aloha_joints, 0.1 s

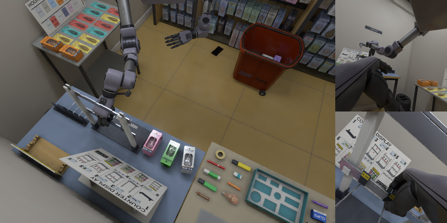R joints 39 -6 70 -29 -69 31, 697 -283 191, 13 -9 -99, 87 -47 16, 22, tips 15 28 124, 22 65 125, 5 65 125, -11 40 60, -27 39 55. L joints -60 14 138 100 -60 -55, 81 39 142, -16 -87 -46, -76 41 -50, 96, tips 15 12 123, 26 -105 124, 5 -106 125, -16 -106 122, -40 -102 103. Torso joints 517. Base. Camera 1135 -5 1072, -48 1 -88, 3 100 -1
[-1.046, 0.245, 2.408, 1.747, -1.048, -0.961, 1.00, 0.015, 0.012, 0.123, 0.026, -0.105, 0.124, 0.005, -0.106, 0.125, -0.016, -0.106, 0.122, -0.040, -0.102, 0.103, 0.679, -0.104, 1.221, -0.498, -1.209, 0.537, 0.23, 0.015, 0.028, 0.124, 0.022, 0.065, 0.125, 0.005, 0.065, 0.125, -0.011, 0.040, 0.060, -0.027, 0.039, 0.055, 0.517, 0.000, 0.000, 0.000]

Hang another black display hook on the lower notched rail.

[-1.046, 0.245, 2.408, 1.747, -1.048, -0.961, 1.00, 0.015, 0.012, 0.123, 0.026, -0.105, 0.124, 0.005, -0.106, 0.125, -0.016, -0.106, 0.122, -0.040, -0.102, 0.103, 0.681, -0.108, 1.243, -0.498, -1.230, 0.526, 0.23, 0.015, 0.028, 0.124, 0.022, 0.065, 0.125, 0.005, 0.066, 0.125, -0.011, 0.040, 0.065, -0.027, 0.038, 0.058, 0.517, 0.000, 0.000, 0.000]
